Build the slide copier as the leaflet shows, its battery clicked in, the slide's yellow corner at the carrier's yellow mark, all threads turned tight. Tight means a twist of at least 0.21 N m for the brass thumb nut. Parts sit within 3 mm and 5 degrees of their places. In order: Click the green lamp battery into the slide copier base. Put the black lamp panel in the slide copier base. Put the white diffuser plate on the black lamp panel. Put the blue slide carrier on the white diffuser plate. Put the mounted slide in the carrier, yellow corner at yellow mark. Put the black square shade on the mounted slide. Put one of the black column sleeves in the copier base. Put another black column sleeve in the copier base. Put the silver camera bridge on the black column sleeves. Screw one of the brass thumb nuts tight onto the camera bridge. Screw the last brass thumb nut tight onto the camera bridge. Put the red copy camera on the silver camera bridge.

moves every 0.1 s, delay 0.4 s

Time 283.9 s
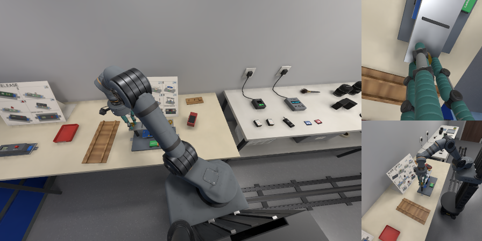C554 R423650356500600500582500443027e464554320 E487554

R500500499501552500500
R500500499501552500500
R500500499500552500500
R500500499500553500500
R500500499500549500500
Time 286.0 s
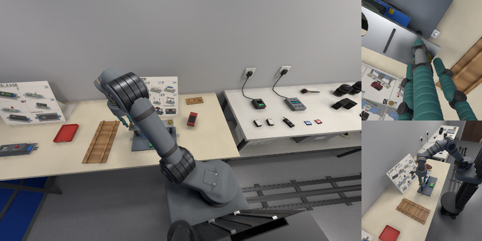C554 R423651356500600500498500400039e463555318 E487554

R500500500499449500500e501500501
R500500500500449500500
R500500500500449500500
R500500501499448500500
R500500501499448500500
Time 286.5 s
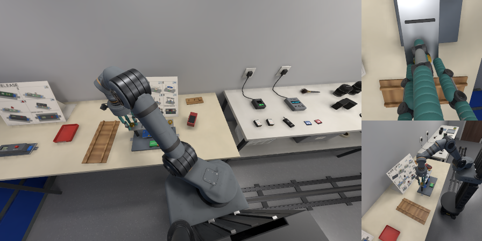C554 R423651356500600500582500443039e464554320 E487554

R500500500500449500500
R500500499500449500500
R500500500499449499500
R500500501499449499500
R500500501499449500500
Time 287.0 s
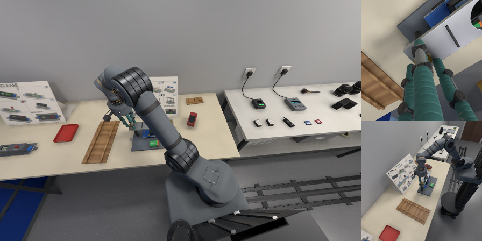C554 R423651356500600500592500538039e465553322 E487554

R500500500499449500484
R500500499500449500500
R500500500500456500500
R500500500500493500500
R501500499500532500500
